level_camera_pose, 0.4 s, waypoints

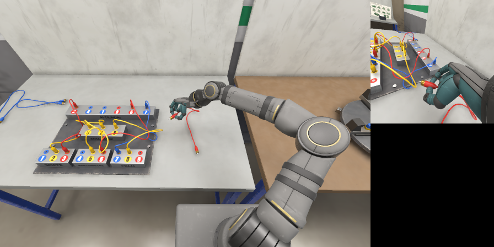R -46 521 473, -41 86 -30, -59 0 81, 4, tips 14 27 90, 16 48 92, 5 38 53. Base. Head 0 50. Camera 653, 0 77 64, 100 0 0
R488630368459586470441500581004t500500500i500500500m500500500 B500500500 E500500

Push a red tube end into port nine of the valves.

R480618361493598481413503550000t501506497i500494497m500500501 B500499500
